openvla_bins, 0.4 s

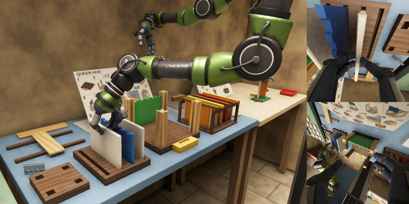R -37 -269 1167, 0 95 -30, 48 27 84, 75, tips 0 -46 146, 12 46 147, -12 46 147. L -164 94 783, -22 81 55, -74 23 -63, 5, tips 0 11 145, 12 -11 146, -12 -11 146. Base. Camera 455, 3 -96 -29

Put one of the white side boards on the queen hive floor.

128 128 128 128 128 128 152 128 128 128 128 128 128 128 128 128 129 108 122 128 128 128 0 128 128 128 128 128 128 128 128 128 128 128 128
